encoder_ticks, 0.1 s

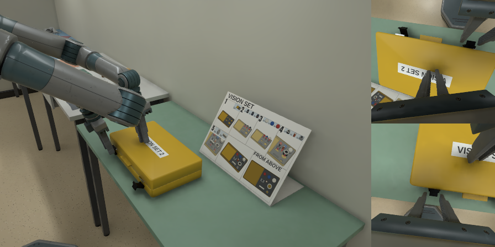R joints 59 22 -104 113 -142 82 -78, 464 -43 54, 25 -1 -97, -3 -100 0, 42. L joints 64 3 -91 78 63 -70 -86, 587 -138 103, 8 -21 -97, -29 93 -22, 15. Torso joints 911. Base. Camera 107 -1097 743, 52 71 -47, 81 -58 1
2715,2297,862,3330,428,2984,1161,42,2774,2085,1014,2930,2764,1257,1073,15,911,0,0,2048

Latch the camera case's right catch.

2712,2299,859,3343,424,2993,1171,50,2770,2085,1012,2927,2761,1264,1070,15,910,0,0,2048
